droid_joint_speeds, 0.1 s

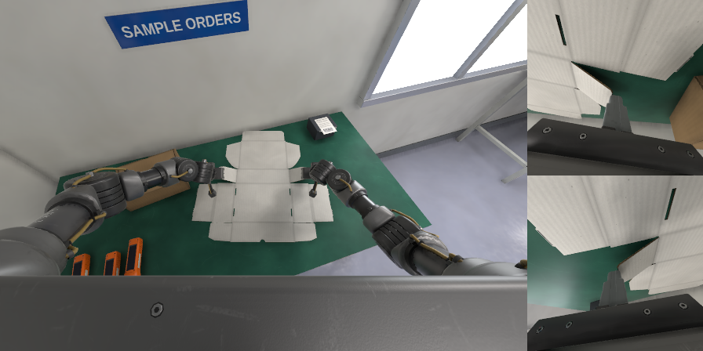R joints 26 16 -38 66 -13 -51 50, 631 -216 58, 53 -1 -85, 1 100 -1, 0. L joints 49 25 -86 65 -24 -39 102, 630 223 59, 53 1 -85, 0 100 1, 0. Torso joints 939. Base. Head 0 57. Camera 119 0 841, 54 0 -84, 0 -100 0

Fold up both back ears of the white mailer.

[0.03, 0.00, -0.04, -0.40, 0.09, 0.37, -0.09, 1.00, -0.09, -0.07, -0.09, -0.41, 0.26, 0.32, -0.20, 1.00, 0.000, 0.000, 0.000, 0.00, 0.00, 0.00]
